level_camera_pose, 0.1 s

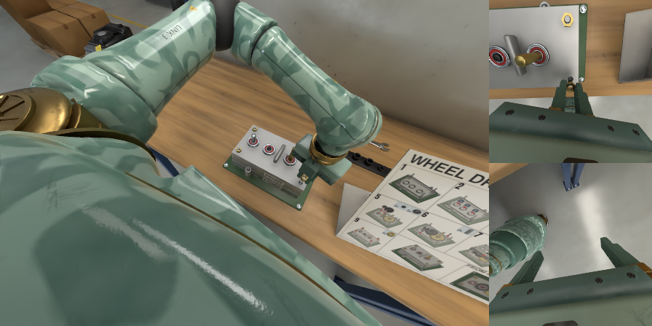R 445 409 -355, 0 100 -1, 77 -1 -64, 110. L 167 406 190, 0 100 1, 68 1 -73, 16. Base. Head 40 60. Camera 539, 0 87 50, 100 0 0
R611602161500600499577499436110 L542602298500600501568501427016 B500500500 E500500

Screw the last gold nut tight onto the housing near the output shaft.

L541602298500600501568501427000
